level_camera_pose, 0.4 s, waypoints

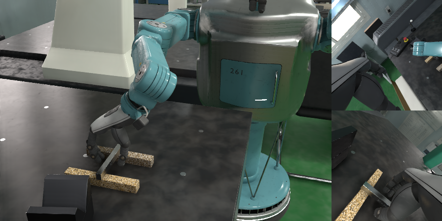R -128 460 641, -1 100 -4, -96 0 30, 39, tips 15 20 124, 21 74 125, 4 75 125. L 189 125 726, 0 100 0, 29 0 96, 96, tips 15 12 123, 21 -106 124, 4 -106 125. Camera 497, 0 46 89, 100 0 0
R468615410499600496404500530039t500500500i500500500m500500500 L547531432500600500529500596096t500500500i500500500m500500500

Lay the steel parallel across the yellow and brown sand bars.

R468614410499600496404500529047t500495500i500504500m500503500 L547531431
